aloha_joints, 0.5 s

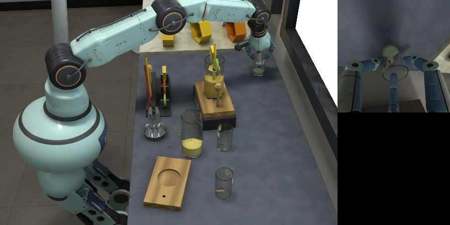R joints -18 59 39 10 61 -63, 684 278 72, 17 25 -95, 20 94 28, 45, tips 0 -30 145, 27 15 145, -26 15 145. Torso joints 272. Base. Camera 306 -1176 997, 0 78 -63, 100 -3 -4
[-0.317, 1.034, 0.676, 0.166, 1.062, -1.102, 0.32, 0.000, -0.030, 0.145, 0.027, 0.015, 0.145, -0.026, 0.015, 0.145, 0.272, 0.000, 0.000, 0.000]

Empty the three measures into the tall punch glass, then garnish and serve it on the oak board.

[-0.302, 0.973, 0.711, 0.155, 1.099, -1.123, 0.21, 0.000, -0.010, 0.137, 0.001, 0.000, 0.132, -0.002, 0.001, 0.133, 0.272, 0.000, 0.000, 0.000]
